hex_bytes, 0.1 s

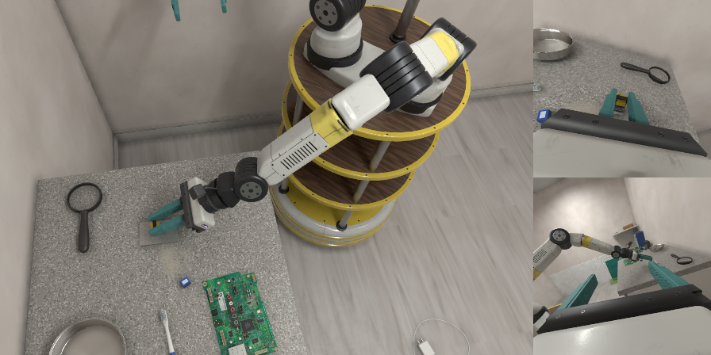R -127 712 918, 19 7 -98, -98 13 -18, 110. L -203 899 397, -83 52 -19, -23 -1 97, 24. Camera 953, 5 86 51, 100 -6 0

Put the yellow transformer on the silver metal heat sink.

800800800800800800000801807802800800800D66
